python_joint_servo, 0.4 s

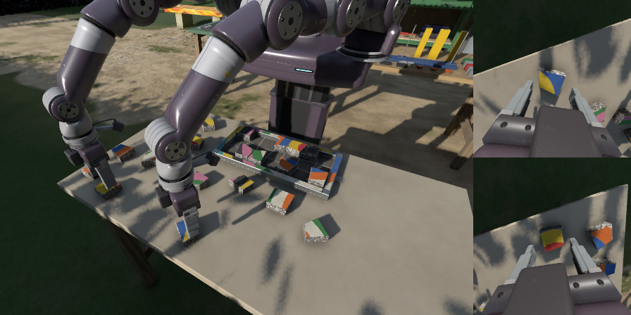R joints 16 73 17 47 0 43 -8, 565 -333 864, 0 0 -100, -13 -99 0, 69. L joints -25 88 -10 57 0 45 -4, 552 -40 864, 0 0 -100, -48 -88 0, 74. Torso joints 825. Base. Camera 771 229 1322, -66 -39 -64, -51 86 -1
right.servo_j([0.276, 1.270, 0.294, 0.816, -0.003, 0.758, -0.142])
right.gripper.move(0.069)
left.servo_j([-0.435, 1.539, -0.183, 0.986, 0.001, 0.794, -0.070])
left.gripper.move(0.074)
torso.move(0.825)
base.move(0.000, 0.000, 0.000)

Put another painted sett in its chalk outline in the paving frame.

right.servo_j([0.276, 1.288, 0.284, 0.801, -0.003, 0.768, -0.139])
right.gripper.move(0.065)
left.servo_j([-0.432, 1.559, -0.185, 0.962, 0.001, 0.802, -0.059])
